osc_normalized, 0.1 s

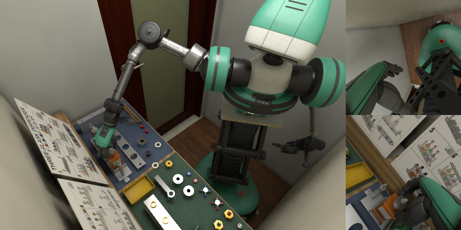R 316 -617 1003, -1 0 -100, 95 -31 -1, 35, tips 15 21 124, 24 72 125, 6 72 125, -9 40 66, -21 39 59. L 26 209 833, -37 -74 -56, 25 -66 71, 96, tips 15 12 123, 21 -106 124, 4 -106 125, -13 -107 122, -28 -104 102. Base. Camera 766 -238 1846, -64 -13 -76, -19 98 0

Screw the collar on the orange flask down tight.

[-0.001, -0.002, -0.003, 0.002, -0.001, 0.156, 0.38, -0.001, 0.031, 0.000, 0.000, -0.025, 0.000, 0.000, -0.030, -0.001, 0.000, 0.000, 0.000, 0.000, 0.000, 0.000, 0.000, 0.000, 0.000, 0.000, 0.000, 0.000, -1.00, 0.000, 0.000, 0.000, 0.000, 0.000, 0.000, 0.000, 0.000, 0.000, 0.000, 0.000, 0.000, 0.000, 0.000, 0.000, 0.000, 0.000, 0.000]
